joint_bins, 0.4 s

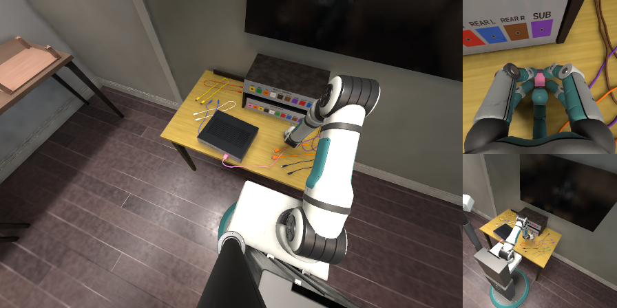R joints -9 56 113 22 -36 138, 663 37 778, 71 -12 -70, -65 -49 -58, 26, tips 0 -22 147, 22 -7 146, 12 16 146, 12 -17 93, -19 -6 146. Torso joints 714. Base. Camera -1 210 1637, 39 16 -91, 37 -93 0

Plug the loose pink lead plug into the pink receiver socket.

128 128 128 128 128 128 7 128 133 128 123 130 128 118 116 120 128 128 128 143 134 119 128 128 128 128
